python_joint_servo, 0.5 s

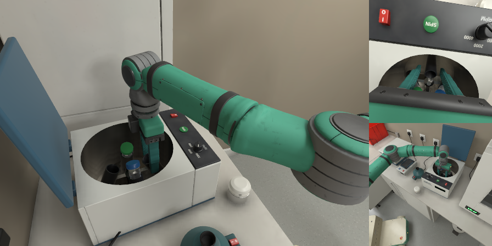R joints -58 92 89 77 -92 -92 -68, 702 256 99, 0 0 -100, -75 66 0, 64. Camera 436 643 576, 31 -74 -59, -91 -41 3
arm.servo_j([-1.007, 1.612, 1.550, 1.342, -1.610, -1.603, -1.182])
arm.gripper.move(0.064)

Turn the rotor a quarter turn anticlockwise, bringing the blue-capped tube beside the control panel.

arm.servo_j([-1.010, 1.614, 1.551, 1.352, -1.604, -1.599, -1.188])
arm.gripper.move(0.036)
